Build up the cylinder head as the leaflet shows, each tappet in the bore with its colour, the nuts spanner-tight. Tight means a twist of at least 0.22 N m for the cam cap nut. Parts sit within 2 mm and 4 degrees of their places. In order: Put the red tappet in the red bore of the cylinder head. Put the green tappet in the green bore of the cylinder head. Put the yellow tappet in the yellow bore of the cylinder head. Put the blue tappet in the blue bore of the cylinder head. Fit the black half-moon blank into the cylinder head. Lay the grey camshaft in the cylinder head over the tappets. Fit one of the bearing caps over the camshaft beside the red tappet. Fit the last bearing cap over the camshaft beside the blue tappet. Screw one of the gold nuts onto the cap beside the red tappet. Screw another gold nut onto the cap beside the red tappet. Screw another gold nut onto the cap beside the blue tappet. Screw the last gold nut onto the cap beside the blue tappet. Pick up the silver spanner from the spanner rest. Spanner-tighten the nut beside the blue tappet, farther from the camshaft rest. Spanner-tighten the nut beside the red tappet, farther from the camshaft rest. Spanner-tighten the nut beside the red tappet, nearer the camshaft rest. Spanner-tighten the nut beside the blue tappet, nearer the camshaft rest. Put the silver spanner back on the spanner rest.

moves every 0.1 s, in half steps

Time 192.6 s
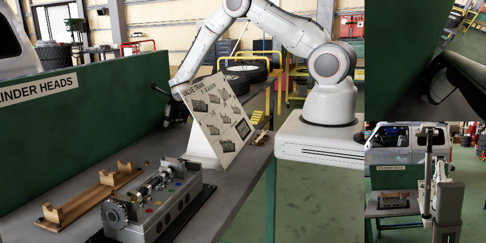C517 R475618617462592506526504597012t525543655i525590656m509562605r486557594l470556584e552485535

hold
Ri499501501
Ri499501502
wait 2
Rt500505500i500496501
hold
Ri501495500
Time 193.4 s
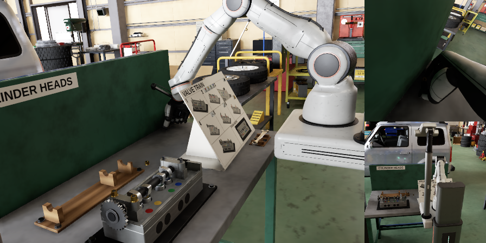C517 R475618617462592507526504597006t525547655i525586656m509562605r486557594l470556584e552485535

Rt500503500i501495500
hold
Rt500502500i500496501
R501502497t500503500i500496501
Rt500499500i499500500
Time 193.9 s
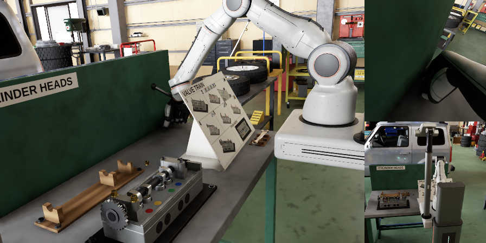C517 R475618617462592507526504597001t525549655i526581657m509562605r486557594l470556584e552486535

Rt500502498i500498498m500500497r499500497l500500498
Rm500499495r499500496l501501496
Rt500504499i501496499r500500496
Rm500500495r500500496l501501496
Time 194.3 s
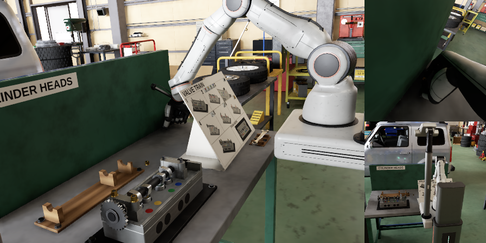C517 R475619617462592507526504597000t525550654i526581655m509561601r486557590l470556581e552486535

Ri500497500m500500495r500500496l501501497
Rr500501496l500501497
Rm500500496r500501496l500501497
R501496497m500500496r500501496l500501497
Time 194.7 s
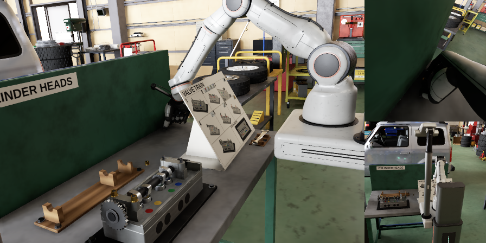C517 R475618617462592507526504597000t525550654i526580656m509562596r486558585l470558577e552486535

R501488497
R503474490t500502499m500501497r499502498l500500498
R505458477t500501499i500499499m500501500r499501500l501500500
R505442460m500501502r500501501l501499501
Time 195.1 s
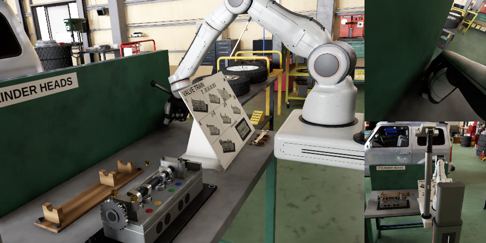C517 R475614614462592506526504597001t524550654i526581657m509562592r486559583l469558575e554482533

R505422441m500500503r500500502l501499502
R506410426t500502499i500497499m500500503r500500502
R508408419t500503499
R506410413497498499500
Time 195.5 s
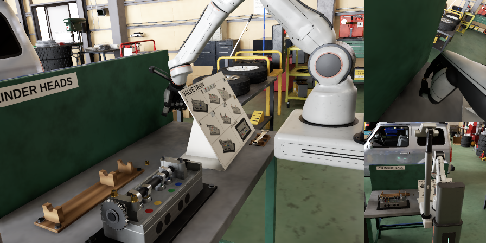C517 R476598602462592507526503597001t524550654i526581656m509562595r486559585l470557577e562467521

R503414410497496499500i501497499m500500499r500500499
R502418408497494499500t501504499i501496498m500500498r500501498l500501499
R502420404497494499500m500501497r500501497l500501498
R503422399497492499500
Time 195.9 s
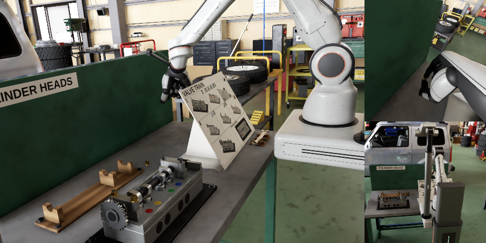C517 R477579582462592506524503597000t524550654i526580656m510563594r486560584l469558576e573456508

R500428398497492497500m500500498
R500432396497492497500
R501438394497490499500
R499442388497488499500
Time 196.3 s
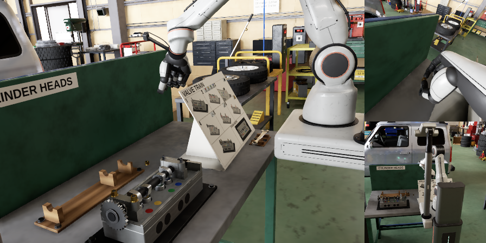C517 R477564559462593504519503598000t525550654i526580656m510563592r486560582l469558575e585450497

R500448386497488499500
R499454382497488499500
R501462383497486497500
R500470379497484497500
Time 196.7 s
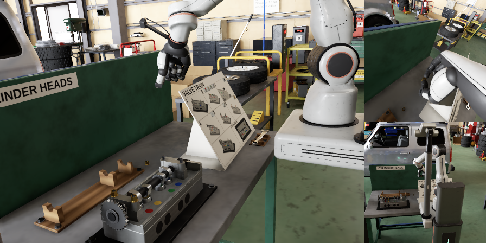C517 R477552531463593501510503599000t525550654i526580656m510563592r486560582l469558575e594447491

R500478379497484499500
R500486379497482499500
R501494377497480499500
R505508375497480499500
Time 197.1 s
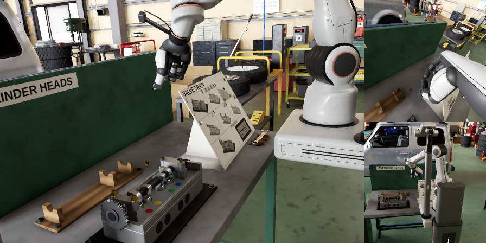C517 R477549504464593497497503600000t525550654i526580656m510563592r486560582l469558575e598447488

R507520381496480499500
R510532382496478499500
R512544388496476501500
R514560394496476501500
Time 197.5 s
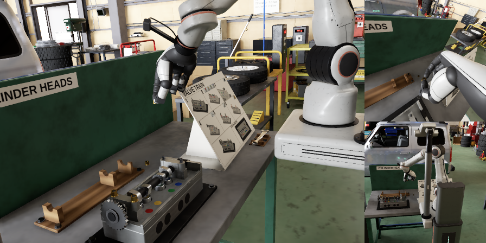C517 R479556478465593491482503598000t525550654i526580656m510563592r486560582l469558575e596447484

R515572404496478501500
R516586418496482501500
R517594439496484501500
R516590461496488501500
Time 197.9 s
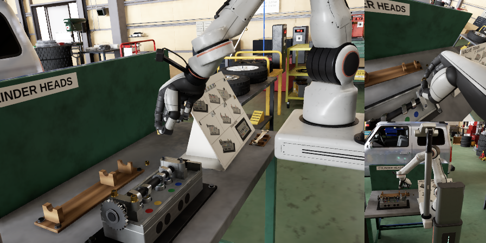C517 R482574459465593486470503595000t525550654i526580656m510563592r486560582l469558575e588450477

R510568480
R506544492497496499500
R502518499
hold
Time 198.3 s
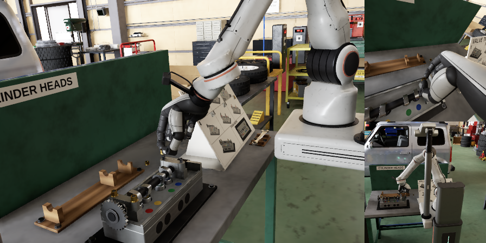C517 R483585456466592484467504594000t525550654i526580656m510563592r486560582l469558575e583452474

R503498501t500503499i500497499
Rt500502499i500498499m500500502r500500501
Rm500500503r500499502l501499502
Rm499500503
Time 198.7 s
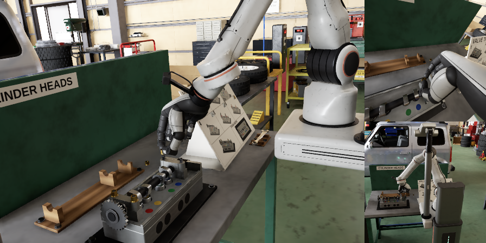C517 R483585456466592484466504594000t525550655i526581656m510563593r486560583l469558575e583452474

Rm499500503r500499502l501499502
hold
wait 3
R501498504
hold
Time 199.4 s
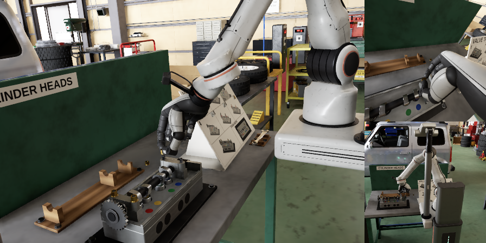C517 R483585457466592484466504594000t525550654i526581656m509562596r486559585l470557577e583452474

hold
hold
R503504501501506502500
R503508503501510502500
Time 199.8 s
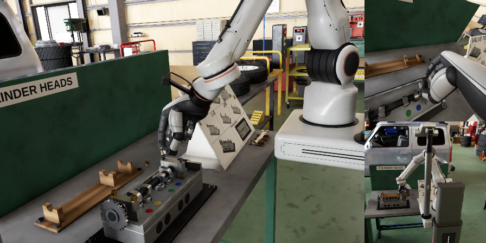C517 R483586457465592485469504595000t525550654i526581656m509562596r486559585l470557577e582452473

R501510502501508502500
R501510502
R503512501
R503512501
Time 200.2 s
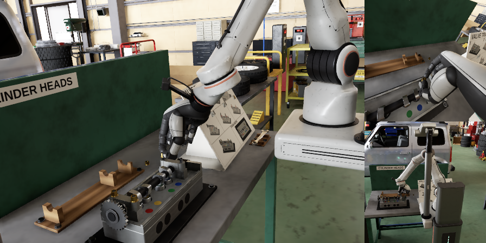C517 R483588457464592486472504596001t524550654i526581656m509562596r486559585l470557577e580453472

R501508502
Rr500500501l500500501
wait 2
Rt501503499i501497499r499500499l501500499
Rt501504499m500500499r499501498l501501498
Rm500500498r500501497
Ri500497499m500501497r500501497l500501498
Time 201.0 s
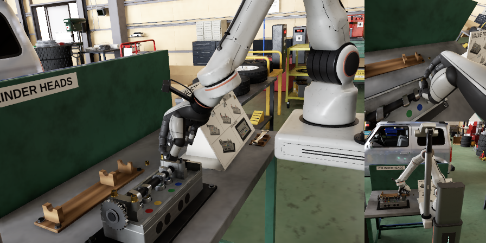C517 R483589457464592486471503596000t524550654i527579656m509562595r486559584l469558576e579454471

Rt501503499i500498499
Rt500501500i500499500m500500501r500500501l500500501
Rt500499500i500501500
Rt500498500i500502500
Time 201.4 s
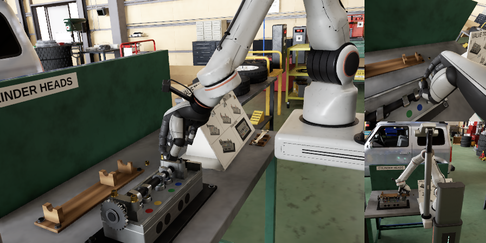C517 R483589457464592486471503596001t524549655i526580656m509563594r486559584l469558576e579454471

Rt500498500i500503500
Rt500498500i500503500
Rt500496500i499506500m500500502r500499502l501499501
Rt500496500m500498505r500499503l501498504
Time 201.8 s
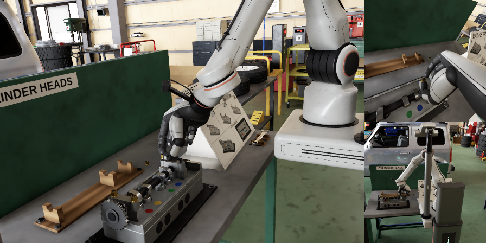C517 R483589457464592486472504596008t524545655i526585656m509563596r486559585l469557577e579454471

Rt500498500m500499508l501498505
Rt500501500m500500507r500500503l501499506
R501498502499500498500m500500503r500500503l500500502
R498496501504500488500i499500500m500501503l500500503
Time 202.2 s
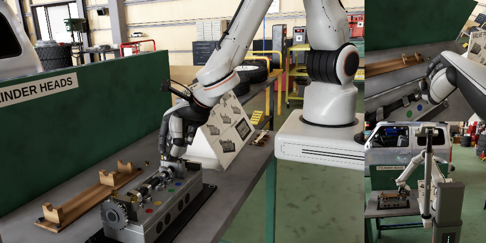C517 R483589457465593486472504596008t524545655i525588656m509561603r486558590l470556583e579454471

R497494499510500475500m500500502r500500503
R497496497514500468500
R497496497514500468500m500500501r500499502
R497496497514500468500r500499502
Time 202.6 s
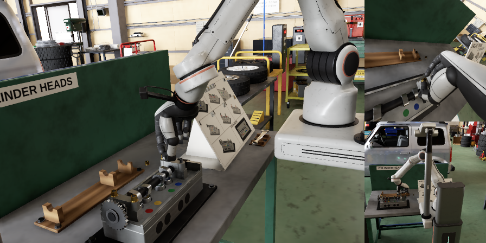C517 R483588457488599496472501596008t524545655i525588656m509561605r486558592l469556584e574457469

R498498494513500470500
R502500487509498482500
R510500482
R524498490500500500500
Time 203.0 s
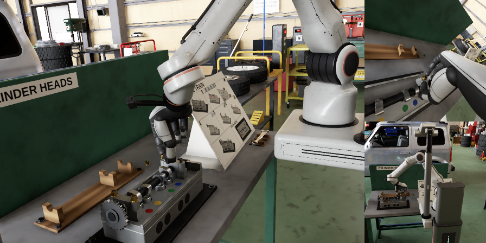C517 R484588454499600501472499596010t524545655i524591657m509561605r486557593l470556585e569461465

R531498504
R517498530
R492498549i500498500
R474498535
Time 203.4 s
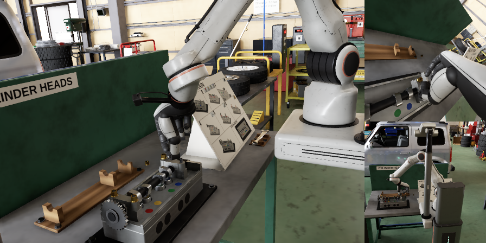C517 R486588460499600501472499596009t524545655i525588657m509561605r486557593l469556585e571459468

R470498504
R464498489t502501500
R461498486t507501500
R477500464t511503500
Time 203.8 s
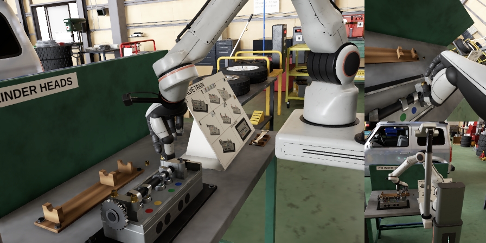C517 R480588458499600501471499596012t521542655i525588657m509561605r486557593l470556585e567461467

R501502447t513507499
R527502467t503502500
R536498500t499500500
R541500513i500500499
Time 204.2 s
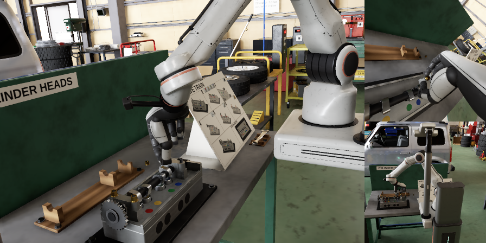C517 R482588452498600501471499596009t526546655i526591658m509562605r486557593l470556585e568462464

R551500518
R532500536i500495498
R493496551
R473500537i500499500
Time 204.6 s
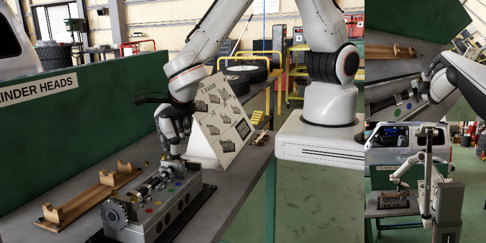C517 R486588461499600501472499596008t524545655i525588656m509561605r486557593l470556585e571459468

R470498504
R464498489
R461498486t506501500
R477500464t511503500
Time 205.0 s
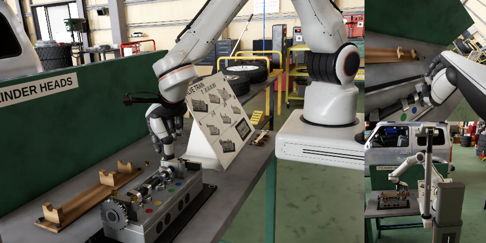C517 R480588458499600501471499596012t521542655i525588656m509561605r486557593l470556585e567461467

R503504448t511507499
R527500467t503502500
R534496501t499500500
R541498513
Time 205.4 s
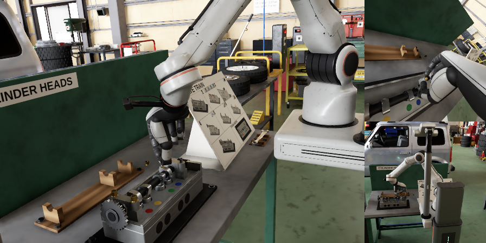C517 R481588452499600501471499596009t527546655i526590657m509562605r486557593l470556585e568462464

R550500516
R529498534i499495498
R493496553i500496499
R473500537i500499500
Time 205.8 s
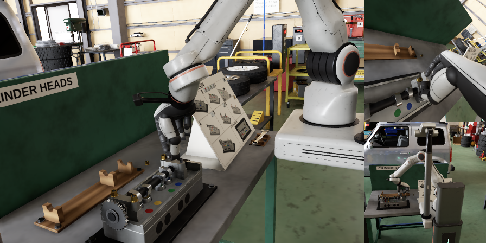C517 R486589461499600501472499596008t524545654i525588656m509561605r486557593l470556585e571459468

R470500504
R464498489
R461498486
R477500464t511503501
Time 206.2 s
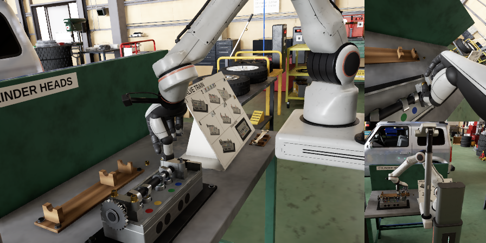C517 R479588458499600501471499596012t522542655i525588657m509561605r486557593l470556585e567461467

R505504447t511507499
R527500467t503502500
R535498498t499500500
R541500515
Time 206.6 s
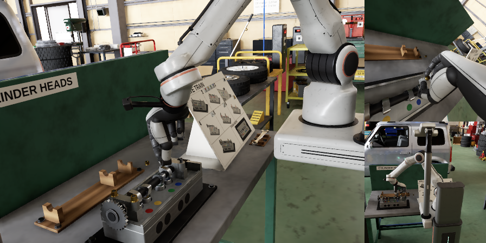C517 R482589452498600501471499596009t526546655i526591658m509562605r486557593l470556585e568462464

R551500518
R534500537
R493496551i500497499
R473500537
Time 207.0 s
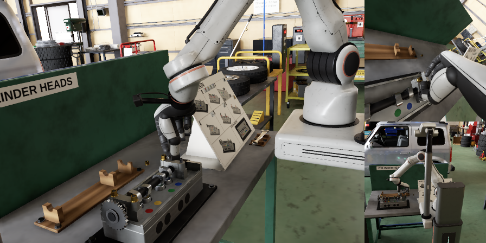C517 R486589461499600501472499596009t525545655i525588657m509561605r486557593l470556585e571459467

R470498504i500499500
R465498491
R461498486
R477500464t511504500
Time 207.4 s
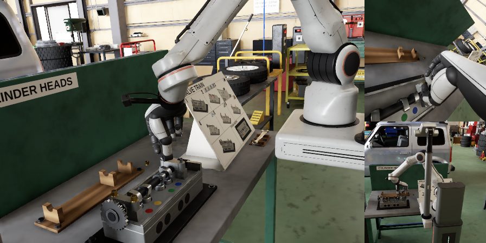C517 R479588458499600501472499596011t522542656i525588657m509561605r486557593l470556585e567461466

R506504449t509507498
R529500467t502502499
R536498500t499500500
R541498515t497499500
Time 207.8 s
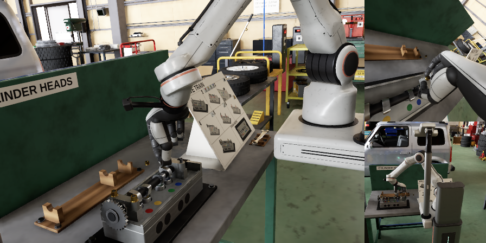C517 R482589452498600501471499596009t526546655i526590658m509562605r486557593l470556585e568462464

R550500516i499499499
R527500529
R487496541i500497498
R475498532i500499499
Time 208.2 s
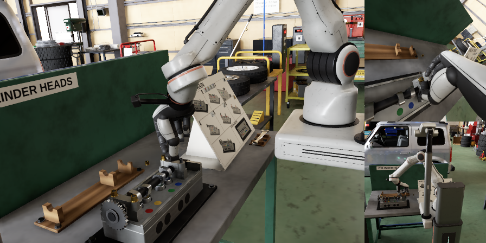C517 R485589459499600501472499596009t524545654i525588656m509561605r486557593l470556585e570460467

R477500508
R477500495
R480498492t503504499
R493498479t504505499
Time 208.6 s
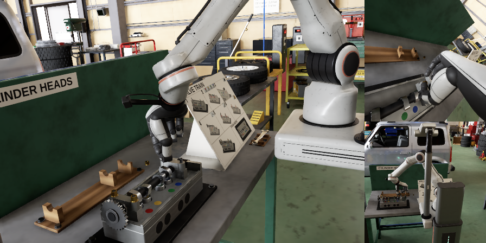C517 R481589458500600501472499596010t524544655i525588656m509561605r486557593l470556585e567461466

R509500465
R519500474
R524498496t499499500
R530500507i500498500
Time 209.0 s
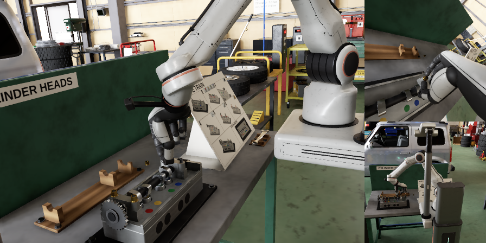C517 R484589454499600501472499596009t525546654i525590657m509562605r486557593l470556585e568461464

R528500507i500497500
R524500508
R517500511i500497499
hold
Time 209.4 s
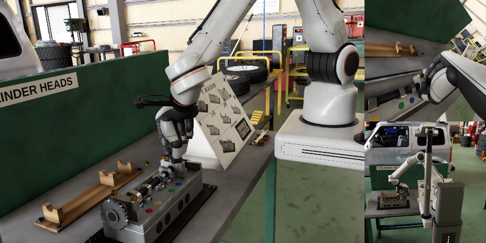C517 R488589455499600501472499596008t524545654i525588657m509561605r486557593l470556585e571459466

Ri500499500
Ri500501500
Ri500501500
hold
Ri500499500
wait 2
R490496518
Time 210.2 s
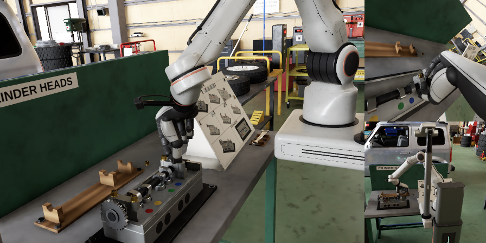C517 R488589456499600501472499596009t524545654i525588657m509562605r486557593l470556585e571459466

R479496531498498501500
R476496523
R479498505
R477498495
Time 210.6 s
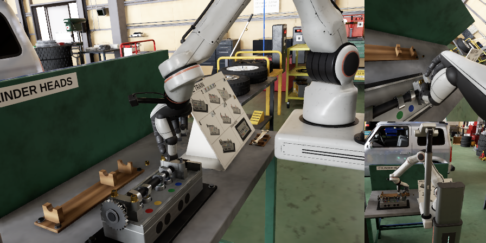C517 R483589459500600500471500596012t521542655i525588657m509561605r486557593l470556585e569460467

R478498491t504504499
R491498475t505506499
R508502463t504506499
R519500474t501502500
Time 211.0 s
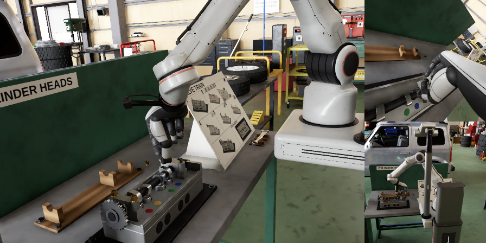C517 R481589454499600500471500596007t525546654i525588657m509561605r486557593l470556585e567462465

R522498497t499499500
R528498507
R527498510
R512498523
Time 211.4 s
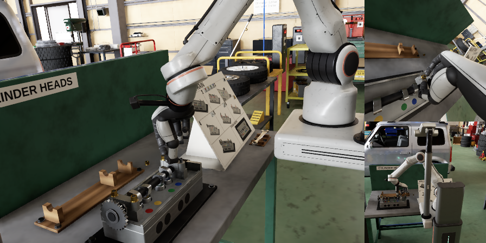C517 R486589455499600500471500596009t525546654i525589657m509562605r486557593l470556585e570460466

R494498538i500497498
R485500529i500499499
R479498507
R477498495
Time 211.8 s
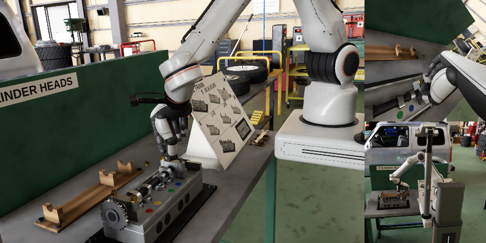C517 R483589459499600500471500596011t521542655i525588656m509561605r486557593l470556585e569460467

R478498491
R492500477t504505499
R509502465t503505499
R519500474t501501500i500500501
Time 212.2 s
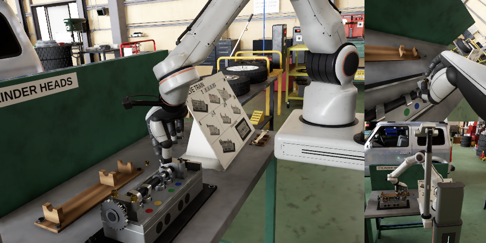C517 R481589454499600500471500596008t525546654i525588656m509561605r486557593l470556585e567462465

R521498495t500499500
R528500507
R527498512t499499500i500497499
R513498525i500496498
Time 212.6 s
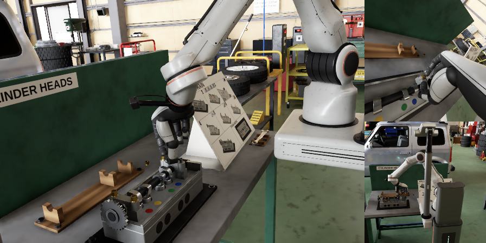C517 R486589455499600500471500596009t525545654i525589657m509562605r486557593l470556585e570460466

R494498538
R484498527i500500499
R481498507
R477498495
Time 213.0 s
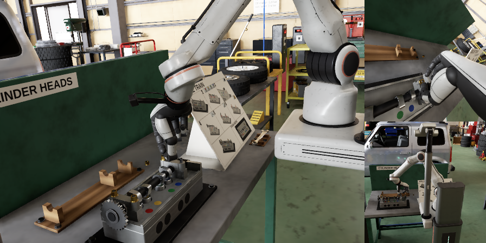C517 R483589459499600500471500596012t522542655i525588656m509561605r486557593l470556585e569460467

R478500491t503504499
R492500477t504506499
R509502465i500500501
R519498474t501501500
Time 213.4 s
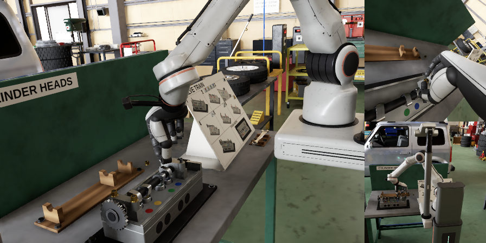C517 R481589456499600500471500596008t525546654i525588656m509561605r486557593l470556585e567462465

R524498496t500499500
R528498507t499499500i500498499
R526498508t499499500
R522498507i500496498
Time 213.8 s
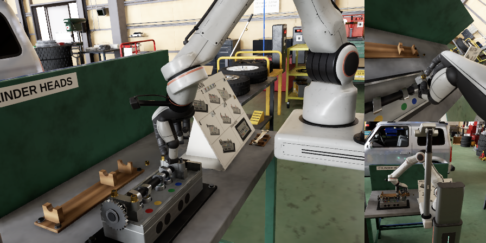C517 R486589454499600500471500596009t525546654i525590657m509562605r486557593l470556585e570460465

R517498511i500497499
hold
Ri500499500
Ri500501500
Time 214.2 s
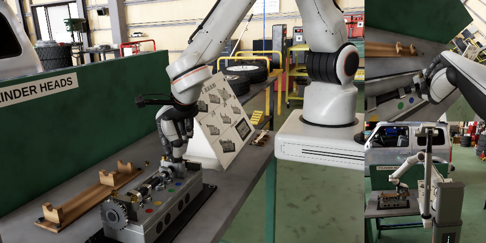C517 R488589456499600500471500596008t524545654i525588656m509561605r486557593l470556585e571459466

hold
hold
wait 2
R501482502t500498500i500501500
R494466508
